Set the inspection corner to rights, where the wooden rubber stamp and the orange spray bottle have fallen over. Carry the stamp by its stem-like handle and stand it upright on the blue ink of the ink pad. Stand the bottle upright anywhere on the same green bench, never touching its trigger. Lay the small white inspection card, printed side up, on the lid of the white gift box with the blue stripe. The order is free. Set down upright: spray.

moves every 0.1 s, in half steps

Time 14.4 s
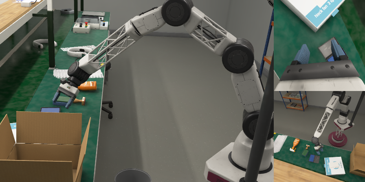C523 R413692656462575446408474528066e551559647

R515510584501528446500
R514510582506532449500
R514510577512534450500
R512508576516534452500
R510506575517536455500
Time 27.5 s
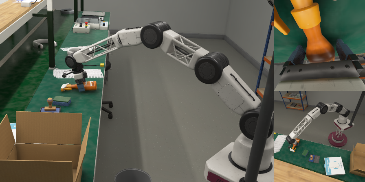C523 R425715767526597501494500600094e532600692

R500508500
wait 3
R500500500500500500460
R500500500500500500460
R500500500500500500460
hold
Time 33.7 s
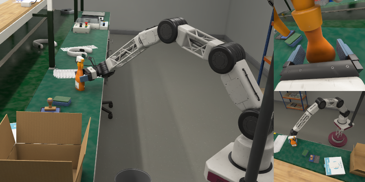C523 R416696767412517455454500589094e555596706

R530496516
R550492526
R560486531
R566478534
R569472536
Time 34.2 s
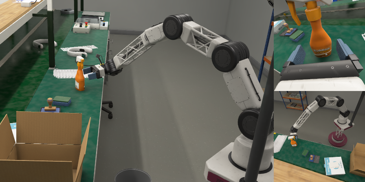C523 R430692774412517455455500589094e562591708

R571464537
R566460534
R555464529
R539472520
R524486510
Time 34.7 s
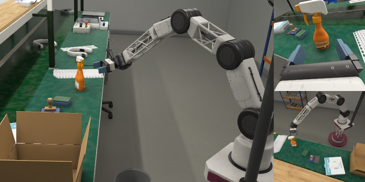C523 R444684782412517455455500589094e572583710

R511492506
hold
hold
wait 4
R498500499
hold
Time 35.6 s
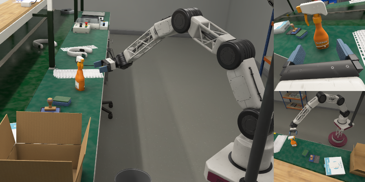C523 R444683782412517455454500589094e573582710

hold
hold
hold
hold
hold
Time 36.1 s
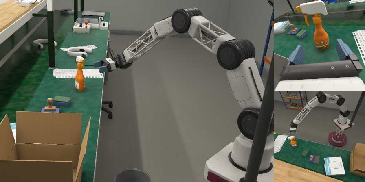C523 R444683782412517455454500589094e573582710

hold
hold
hold
hold
hold
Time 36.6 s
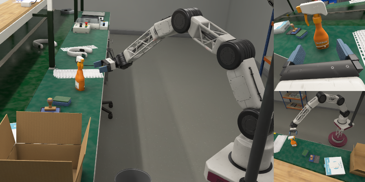C523 R444683782412517455454500589094e573582710

done
